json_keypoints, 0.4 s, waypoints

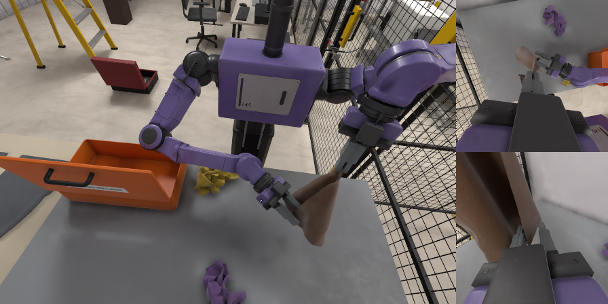R 483 135 1064, 55 79 -26, 82 -57 -1, 30. L 440 175 1281, 32 -12 -94, -35 -94 0, 3. Base. Camera 748 -62 1657, -62 -5 -78, -14 99 4
{"right": {"points": [416.2, 39.7, 1094.7, 462.4, 149.0, 1064.2, 503.0, 120.5, 1063.9]}, "left": {"points": [402.1, 189.5, 1393.9, 436.3, 164.1, 1281.1, 444.3, 185.7, 1281.0]}, "base": [0.0, 0.0, 0.000]}

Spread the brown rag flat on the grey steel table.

{"right": {"points": [417.7, 44.1, 1094.0, 476.1, 144.8, 1063.3, 492.5, 133.3, 1063.2]}, "left": {"points": [402.1, 189.8, 1393.8, 435.6, 162.9, 1281.0, 444.7, 187.1, 1280.9]}, "base": [0.0, 0.0, -0.001]}
